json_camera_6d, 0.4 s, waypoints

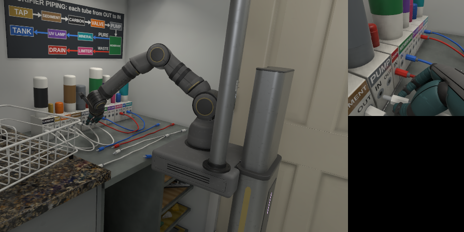R -398 33 1279, -68 61 41, 48 -4 88, 3, tips 12 28 104, 15 50 106, 5 38 52. Base. Camera 447, 9 -96 -26
{"arm": {"position": [-0.398, 0.033, 1.279], "rotation": [-0.551, -0.792, 0.262, 0.481, -0.045, 0.876], "gripper": 0.003, "thumb": [0.012, 0.028, 0.104], "index": [0.015, 0.050, 0.106], "middle": [0.005, 0.038, 0.052]}, "base": [0.000, 0.000, 0.000]}

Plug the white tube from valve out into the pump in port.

{"arm": {"position": [-0.405, 0.031, 1.283], "rotation": [-0.526, -0.793, 0.308, 0.534, -0.026, 0.845], "gripper": 0.000, "thumb": [0.016, 0.044, 0.098], "index": [0.016, 0.032, 0.099], "middle": [0.005, 0.038, 0.052]}, "base": [0.000, 0.000, 0.000]}
